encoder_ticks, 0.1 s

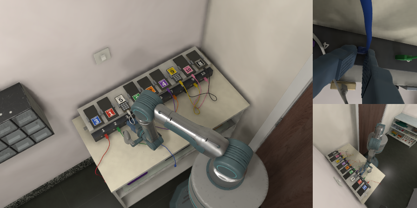R joints -25 75 114 14 -72 10, 598 202 846, 88 15 -46, -11 99 12, 15. Torso joints 346. Base. Camera -120 429 2403, 42 -24 -88, -55 -84 -3
1762,2904,3341,2210,1233,2166,15,346,0,0,2048

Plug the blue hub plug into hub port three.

1761,2905,3341,2209,1231,2169,30,346,0,0,2048
